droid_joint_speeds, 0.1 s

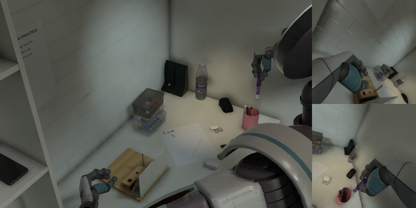R joints 43 96 -44 120 56 -53 62, 549 -547 298, 2 2 -100, 94 -35 1, 11, tips 21 43 153, 34 74 155, 9 74 154. L joints 76 69 -109 103 70 25 76, 615 248 153, 16 -94 -31, -99 -17 -2, 15, tips 21 -40 153, 33 -75 155, 9 -76 155. Torso joints 550. Base. Camera -236 706 1177, 63 -51 -59, -65 -76 -3

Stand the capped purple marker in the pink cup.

[-0.09, 0.04, -0.17, 0.06, -0.31, 0.25, 0.30, 1.00, 0.000, 0.000, 0.000, 0.000, 0.000, 0.000, 0.000, 0.000, 0.000, 0.00, 0.00, 0.00, 0.00, 0.01, 0.00, -0.01, 0.87, 0.000, 0.000, 0.000, 0.000, 0.000, 0.000, 0.000, 0.000, 0.000, 0.000, 0.000, 0.000, 0.00]
